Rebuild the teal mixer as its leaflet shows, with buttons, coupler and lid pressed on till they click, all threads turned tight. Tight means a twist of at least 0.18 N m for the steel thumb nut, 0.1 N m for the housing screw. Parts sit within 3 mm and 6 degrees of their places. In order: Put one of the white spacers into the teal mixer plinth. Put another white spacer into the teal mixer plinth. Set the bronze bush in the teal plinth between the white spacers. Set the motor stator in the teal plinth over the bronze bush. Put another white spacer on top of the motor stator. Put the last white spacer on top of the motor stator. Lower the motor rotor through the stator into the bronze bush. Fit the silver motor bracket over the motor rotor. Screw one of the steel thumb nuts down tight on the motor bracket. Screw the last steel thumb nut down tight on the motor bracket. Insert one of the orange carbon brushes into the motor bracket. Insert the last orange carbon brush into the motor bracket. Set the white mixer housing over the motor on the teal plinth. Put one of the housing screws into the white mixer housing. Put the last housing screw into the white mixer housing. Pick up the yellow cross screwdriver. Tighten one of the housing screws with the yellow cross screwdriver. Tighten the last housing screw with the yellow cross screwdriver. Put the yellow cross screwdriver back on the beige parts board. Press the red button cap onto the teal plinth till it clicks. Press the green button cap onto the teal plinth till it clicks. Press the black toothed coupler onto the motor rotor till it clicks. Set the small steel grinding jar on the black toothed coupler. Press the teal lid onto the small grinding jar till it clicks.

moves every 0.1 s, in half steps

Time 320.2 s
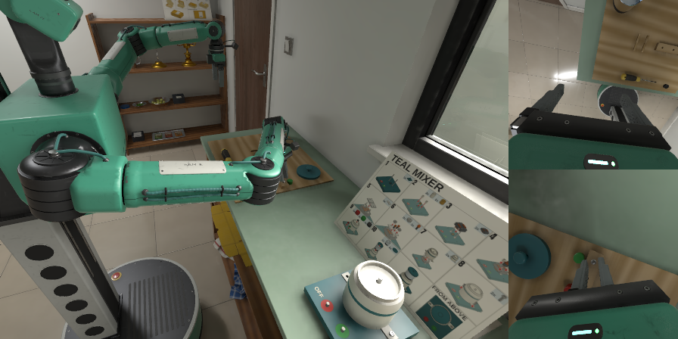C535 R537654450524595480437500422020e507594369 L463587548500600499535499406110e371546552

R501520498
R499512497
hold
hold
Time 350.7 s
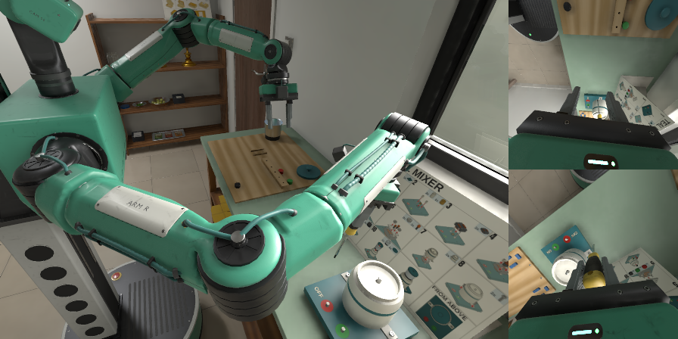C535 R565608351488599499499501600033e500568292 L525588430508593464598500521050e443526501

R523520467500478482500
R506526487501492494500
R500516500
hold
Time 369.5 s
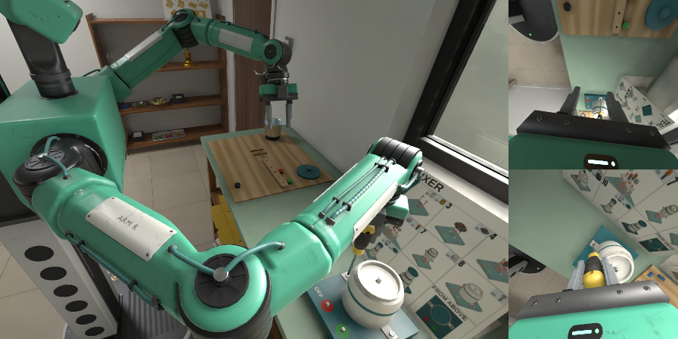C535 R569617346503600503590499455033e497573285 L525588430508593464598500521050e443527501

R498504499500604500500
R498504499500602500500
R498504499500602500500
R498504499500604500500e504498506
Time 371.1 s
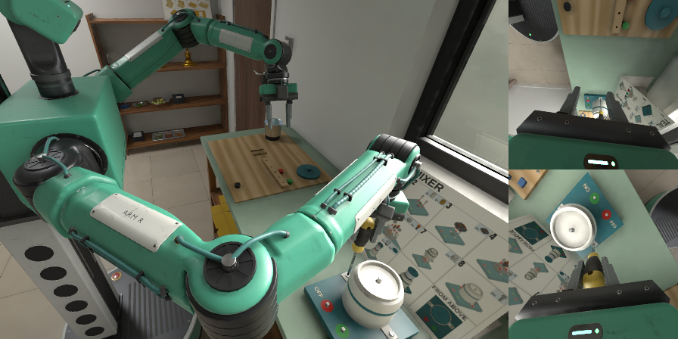C535 R569617346500600495402501518033e498572288 L525588430508593464598500521050e443527501

R497504501500506500500
hold
hold
R497500501
R497496501500502500500
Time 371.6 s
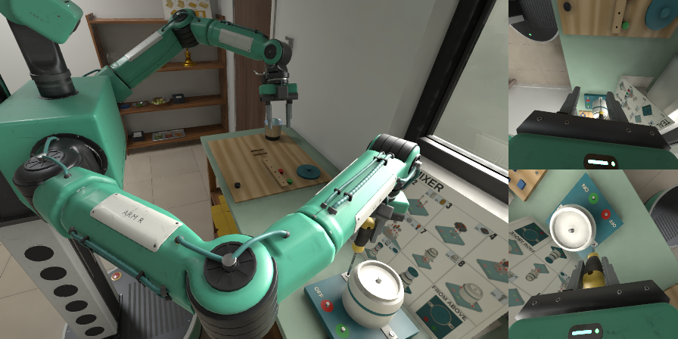C535 R569617346500600494402501519033e498572288 L525588430508593464598500521050e443527501

R496494500
hold
hold
hold
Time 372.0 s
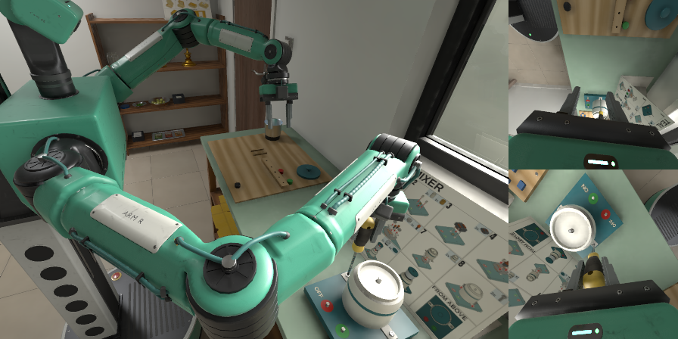C535 R569617345500600495402501520033e498572288 L525588430508593464598500521050e443526501

hold
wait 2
R497498501500494500500
R497496501500458500500
R497496501500418500500
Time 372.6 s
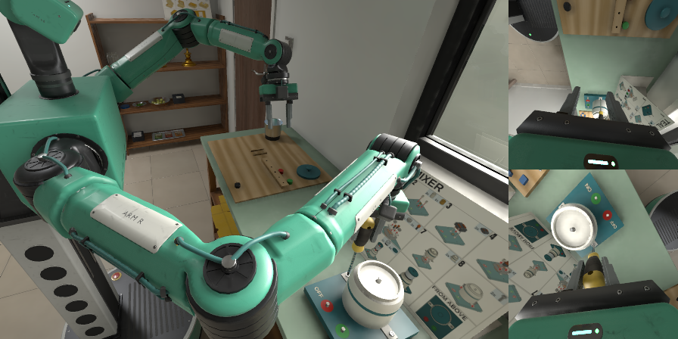C535 R569617345501600495400501506033e498572288 L525588430508593464598500521050e443526501

R499498502500402500500e500500500
R499498502500400500500
R496496503497400501500
R496498503497400501500e498498499
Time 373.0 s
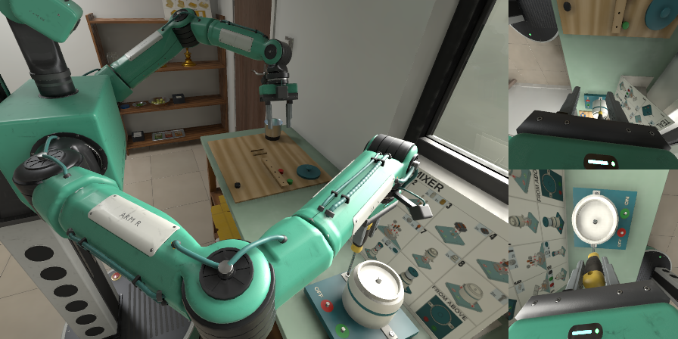C535 R569617346504600496424500436033e497573287 L525588430508593464598500521050e443526501

R499498502500398500500
R497496501500400500500
R496496503500400500500
R496496503497400501500e501496503
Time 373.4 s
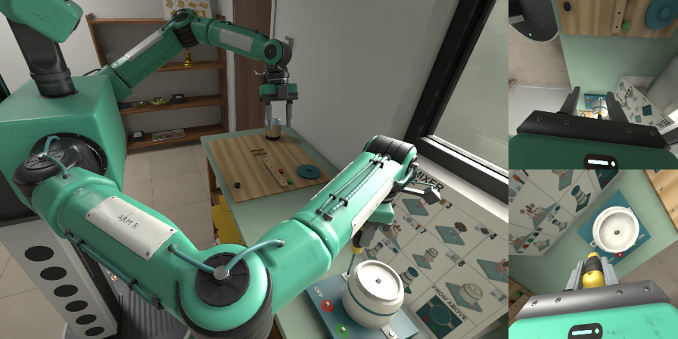C535 R569617346505600499490500400033e497573285 L525588430508593464598500521050e443526501

R496498503497398501500
R497496501500398500500
R497496501500400500500
R496498503500400500500e505502507
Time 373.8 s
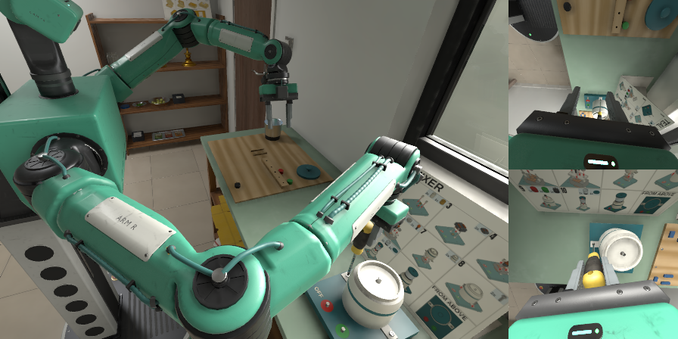C535 R569617346504600502562499422033e496573285 L525588430508593464598500521050e443526501

R496498503498400499500
R496496503498400499500
R495496502497398501500e504500509
R495496502500398500500
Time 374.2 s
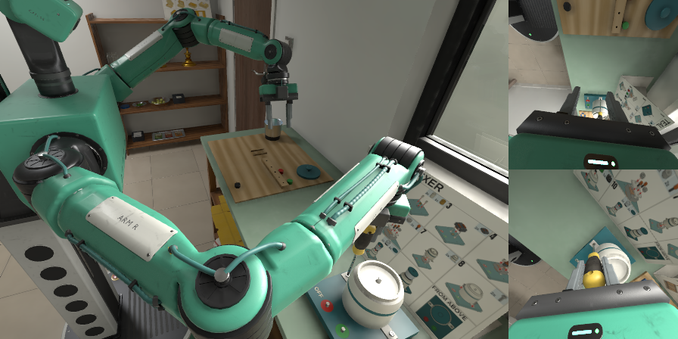C535 R569617346501600503599499488033e497573286 L525588430508593464598500521050e443526501

R496496500500400500500
R496498500498400499500e509500513
R497498501498400499500
R497496501500400500500
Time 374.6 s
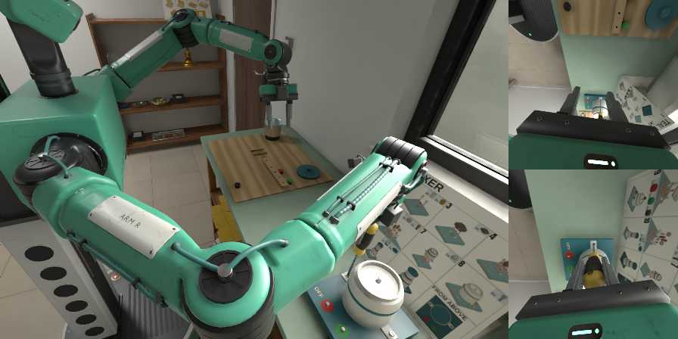C535 R569617346498600503580500560033e497573287 L525588430508593464598500521050e443526501

R496496500500398500500e509494513
R496496500498398499500
R496496500498400499500
R497498501500408500500
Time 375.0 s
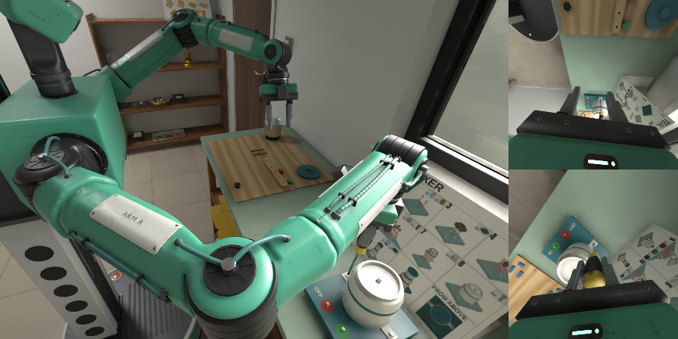C535 R569617346496600499516501599033e498573288 L525588430508593464598500521050e443526501

R497502501500442500500
R497506501500486500500
R497506501500540500500e501498503
R497506501500582500500
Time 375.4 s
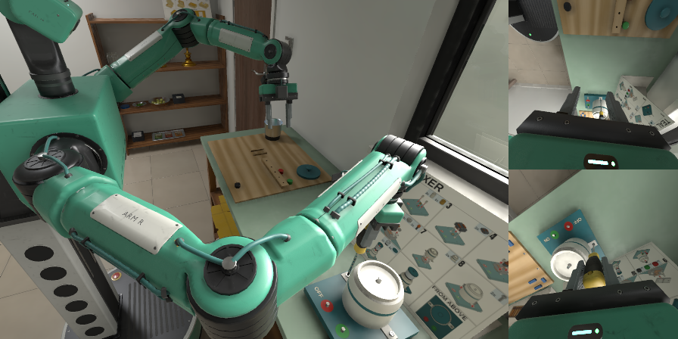C535 R569617346497600499503501600033e498573288 L525587430508593464598500521050e443526501

R497506501502598501500
R497504501502602501500
R497504501500604500500e497504496
R498504504500602500500
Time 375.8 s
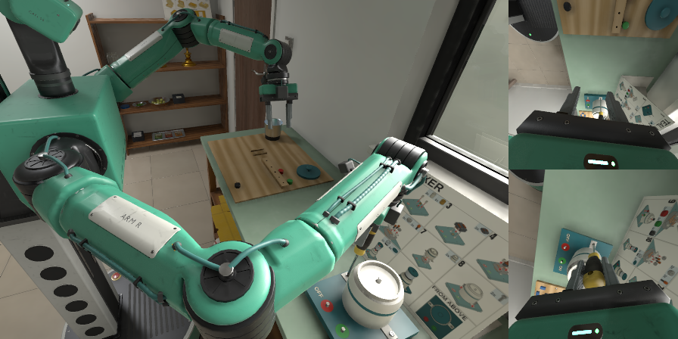C535 R569617346498600502571500571033e498573287 L525588430508593464598500521050e443526501

R499504502500602500500e500498500
R499504502500602500500
R497504501500604500500
R498504499500602500500
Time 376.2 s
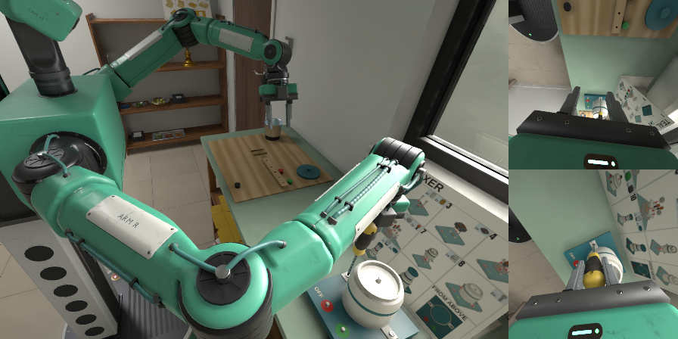C535 R569617346501600503600499501033e497573286 L525588430508593464598500521050e443526501

R498504499502602501500e500500500
R498504499502604501500
R497504501500604500500
R498504499500602500500e501500503
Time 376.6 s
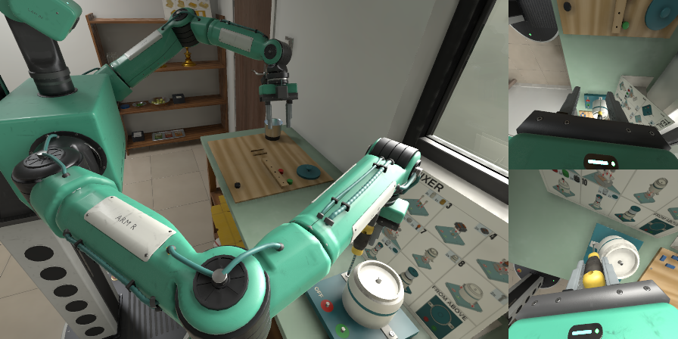C535 R569617346504600502573499431033e496573285 L525588430508593464598500521050e443526501

R498504499500602500500
R498506499500598500500
R498506499500574500500
R498506499502550501500
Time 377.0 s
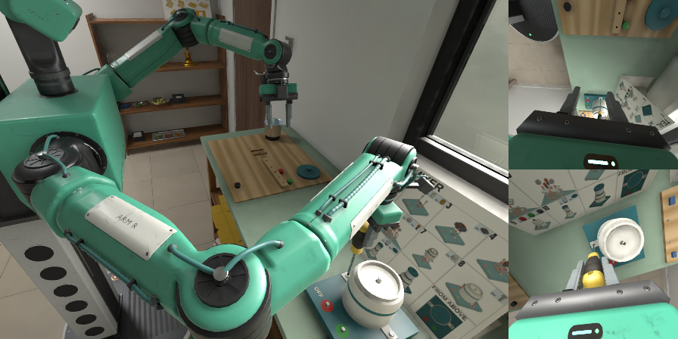C535 R569617346506600499514499401033e497573285 L525588430508593464598500521050e443526501

R498506499500538500500e504494506
R497506501500534500500
R496506500500534500500
R496506500500540500500
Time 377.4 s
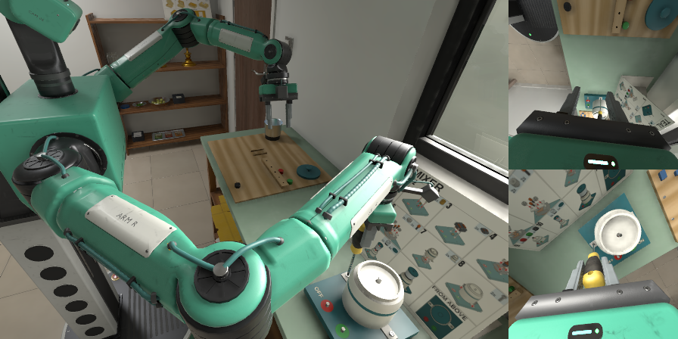C535 R569617346506600498487499401033e497572286 L525588430508593464598500521050e443526501

R496506498502564501500
R498506499502588501500
R497506501502600501500
R496506500500598500500e509498513
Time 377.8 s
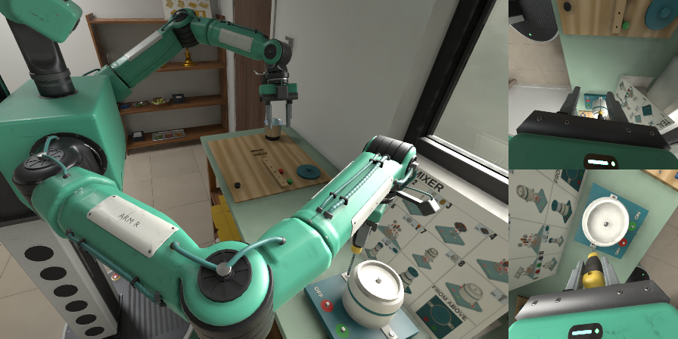C535 R569617346504600496434500425033e497573287 L525588430508593464598500521050e443526501

R496506500500574500500
R496506500500548500500
R497506501500538500500
R497506501500536500500
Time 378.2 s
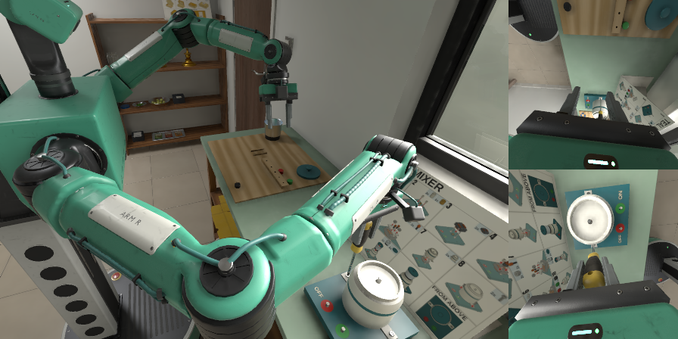C535 R569617346503600495408501460033e498573287 L525588430508593464598500521050e443527501

R497506501500534500500
R496506500502538501500
R496506500502564501500e504498506
R496506500502582501500
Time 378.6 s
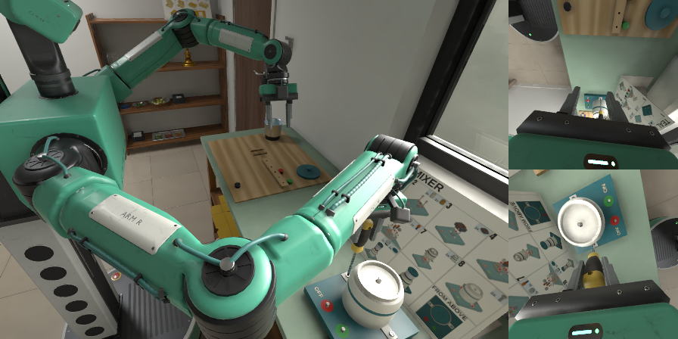C535 R569617345501600495400501494033e498572288 L525588430508593464598500521050e443526501

R497506501500556500500
R497506501500522500500
hold
hold
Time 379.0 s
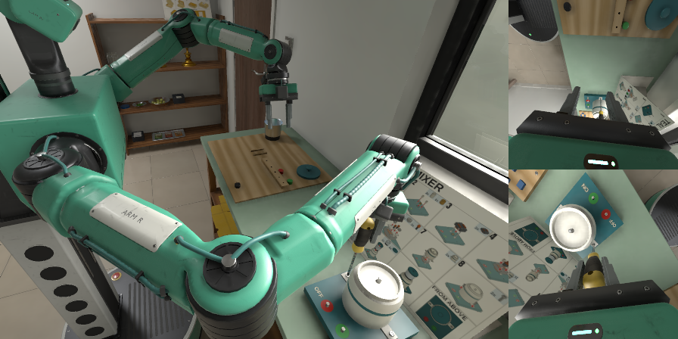C535 R569617346500600495402501519033e498572288 L525588430508593464598500521050e443526501

R497500501
R497496501
hold
hold
hold
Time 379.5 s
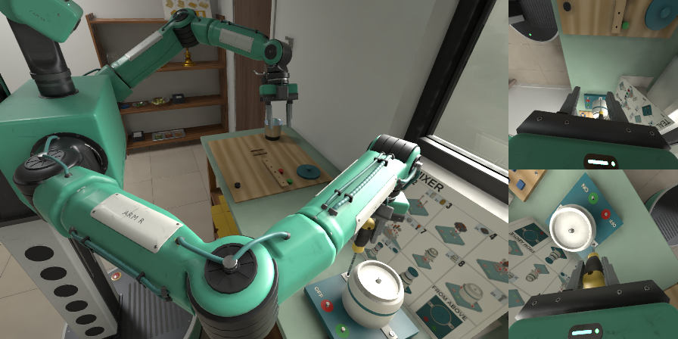C535 R569617345500600495402501519033e498572288 L525588430508593464598500521050e443526501

R496492503500502500500
R497492501
R497494501
R497496501500494500500
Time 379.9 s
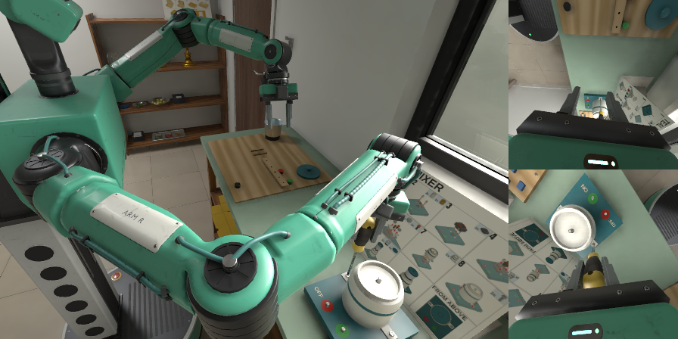C535 R569617346500600495402501520033e498572288 L525588430508593464598500521050e443526501

R497496501500456500500
R497496501500416500500
R497496501500402500500e500498500
R497498501498400499500
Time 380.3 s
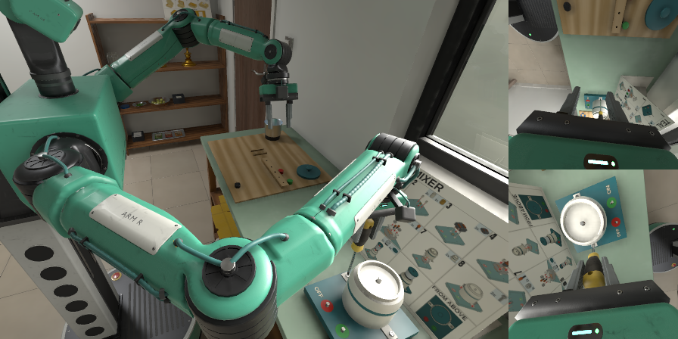C535 R569617345502600495405500469033e498572287 L525588430508593464598500521050e443526501

R499496502498400499500
R498496504500400500500
R498498504499398502500e498500499
R496498503499398502500
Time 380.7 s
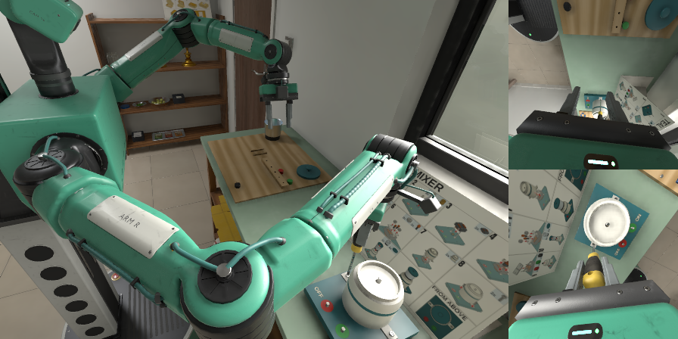C535 R569617346505600497454500411033e497572286 L525588430508593464598500521050e443526501

R497496501500400500500
R497496501500400500500e500502500
R496496503498400499500
R496496503498400499500
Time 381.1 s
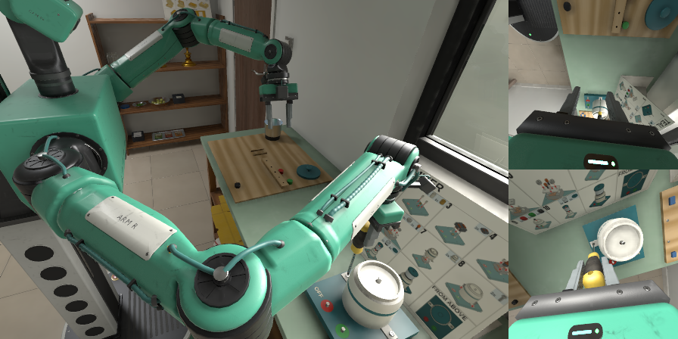C535 R569616346505600501528499404033e496573285 L525588430508593464598500521050e443526501

R496498503500398500500e501496503
R497498501500398500500
R497496501498400499500
R495496502498400499500
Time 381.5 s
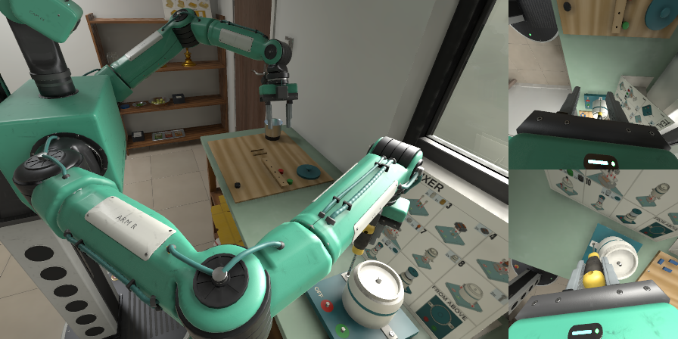C535 R569617346503600503587499451033e496573285 L525588430508593464598500521050e443526501

R495496502498400499500
R496498503500400500500e509498513
R497498501499398502500
R496496500498398499500
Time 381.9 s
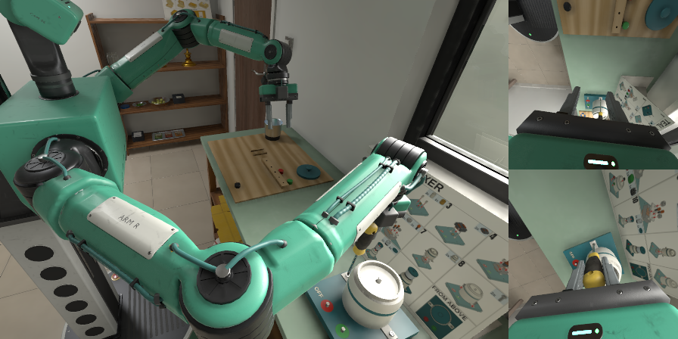C535 R569617346499600504597500526033e497573286 L525588430508593464598500521050e443527501

R496496500498400499500
R496496500500400500500e509494513
R495496502500400500500
R497496501500400500500
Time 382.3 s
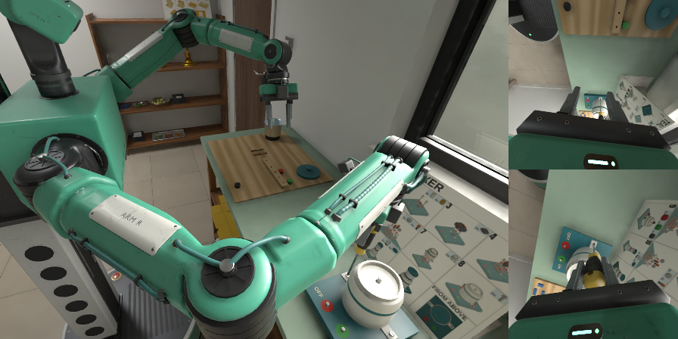C535 R569616346497600502552500586033e498572287 L525588430508593464598500521050e443526501

R497498501500400500500
R497498501500406500500e504498509
R496502500498442499500
R496504500500486500500
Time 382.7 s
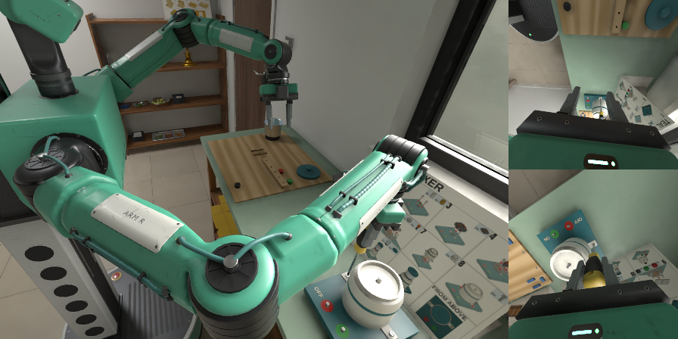C535 R569617346496600498491501600033e499572289 L525588430508593464598500521050e443526501

R497504501500540500500
R497504501500582500500
R497504501500598500500
R497502501500602500500e500498500
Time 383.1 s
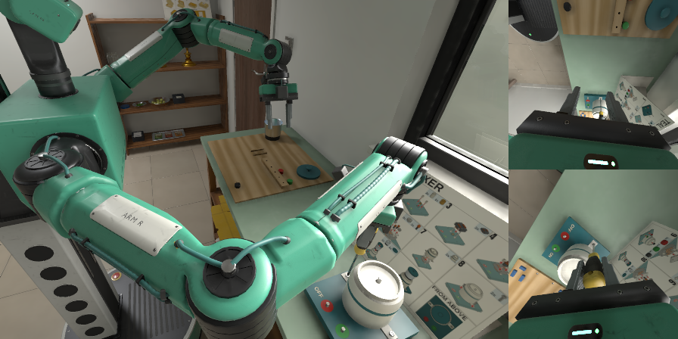C535 R569617346497600501539501592033e498574288 L525588430508593464598500521050e443526501

R497502501500604500500
R497502501500602500500
R499502502500602500500
R499502502500602500500e500500500
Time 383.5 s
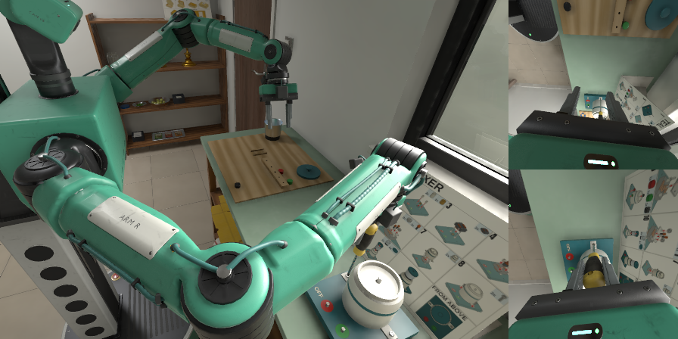C535 R569617346499600503592500539033e497574286 L525588430508593464598500521050e443526501

R497502501500604500500
R498502499500604500500
R498502499500602500500e503500504
R498502499500602500500
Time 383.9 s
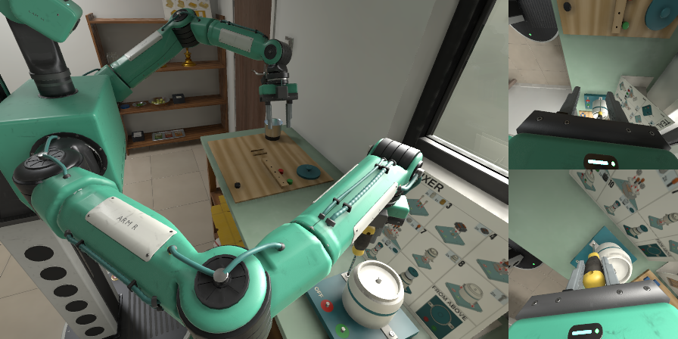C535 R569617346503600503593499464033e496573285 L525588430508593464598500521050e443526501

R498502499500602500500
R498502499500602500500e505498507
R498502499500604500500
R498502499500604500500
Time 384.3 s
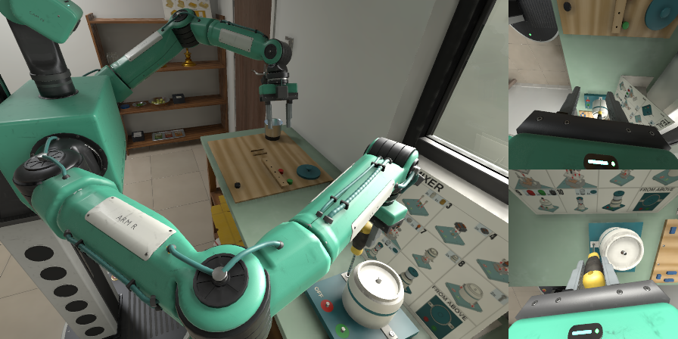C535 R569617346505600501541499409033e496573285 L525588430508593464598500521050e443526501

R498502499500602500500e506500510
R496502498500596500500
R496502498500574500500
R496502500500550500500
